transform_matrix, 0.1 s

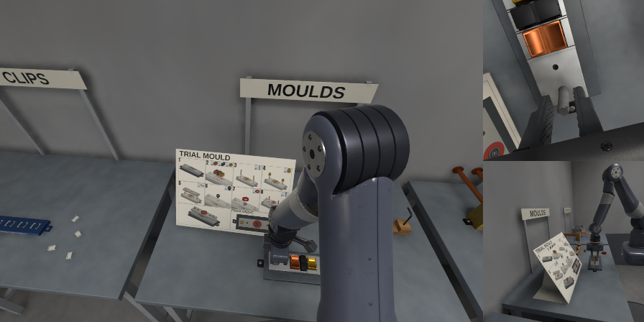R 354 141 70, 0 0 -100, -99 -14 0, 26. Base. Camera 21 174 796, 70 17 -69, 24 -97 0
matrix: 0.136 -0.991 0.001 0.354 -0.991 -0.136 0.001 0.141 -0.001 -0.001 -1.000 0.070; gripper: 0.026
base: 0.000 0.000 0.000

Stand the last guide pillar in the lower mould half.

matrix: 0.136 -0.991 0.001 0.355 -0.991 -0.136 0.000 0.140 0.000 -0.001 -1.000 0.091; gripper: 0.036
